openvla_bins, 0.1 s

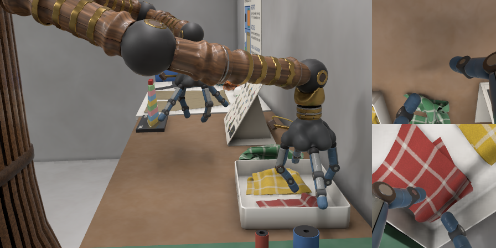R 311 157 1089, 5 97 25, 100 -4 -5, 40, tips 0 -30 179, 146 0 157, 0 30 179, -146 0 158. L 33 -30 1510, 5 97 25, -61 -17 77, 70, tips 0 45 179, 146 0 158, 0 -45 179, -146 0 157. Base. Camera 522, -4 -97 -26

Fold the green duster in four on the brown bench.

125 124 127 128 128 128 52 128 128 128 128 128 128 128 128 128 128 128 128 128 128 128 128 128 128 92 128 128 128 128 128 128 128 128 128 128 128 128 128 128 128
